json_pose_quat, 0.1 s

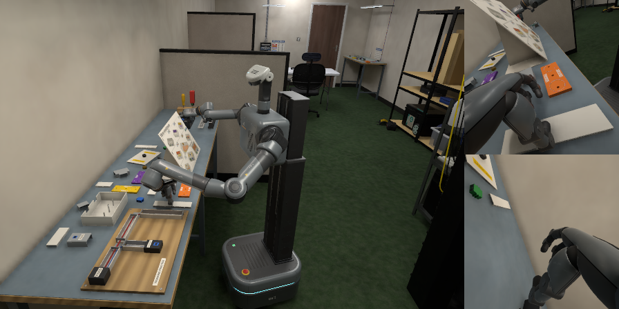R 360 -706 951, 34 -58 -74, 92 4 39, 30, tips 18 14 108, 27 78 109, 6 44 75, -13 40 67. L 540 106 836, -29 0 -96, 16 99 -5, 30, tips 18 -14 108, 27 -78 109, 6 -44 74, -13 -40 67. Base. Camera 628 1316 1626, -27 -86 -42, -96 29 2
{"right": {"position": [0.360, -0.706, 0.951], "rotation": [0.353, 0.688, 0.629, -0.078], "gripper": 0.030, "thumb": [0.018, 0.014, 0.108], "index": [0.027, 0.078, 0.109], "middle": [0.006, 0.044, 0.075], "ring": [-0.013, 0.040, 0.067]}, "left": {"position": [0.540, 0.106, 0.836], "rotation": [0.144, -0.082, -0.986, 0.014], "gripper": 0.030, "thumb": [0.018, -0.014, 0.108], "index": [0.027, -0.078, 0.109], "middle": [0.006, -0.044, 0.074], "ring": [-0.013, -0.040, 0.067]}, "base": [0.000, 0.000, 0.000]}

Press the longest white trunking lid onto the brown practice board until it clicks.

{"right": {"gripper": 0.031, "thumb": [0.018, 0.014, 0.109]}, "left": {"position": [0.537, 0.107, 0.826], "rotation": [0.144, -0.087, -0.986, 0.013], "thumb": [0.018, -0.014, 0.109], "middle": [0.006, -0.044, 0.075], "ring": [-0.013, -0.040, 0.066]}}
